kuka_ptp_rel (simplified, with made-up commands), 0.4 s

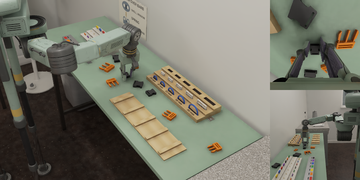R joints 77 106 -90 118 -67 77 120, 628 -85 24, -2 17 -98, -99 -14 0, 28. Torso joints 582. Base. Camera 335 -1340 901, 20 77 -60, 97 -25 0

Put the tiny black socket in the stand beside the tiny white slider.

PTP_REL {A1 -0.83, A2 0.36, A3 2.12, A4 -2.03, A5 1.98, A6 3.24, A7 -6.34}
GRIP(20.1)
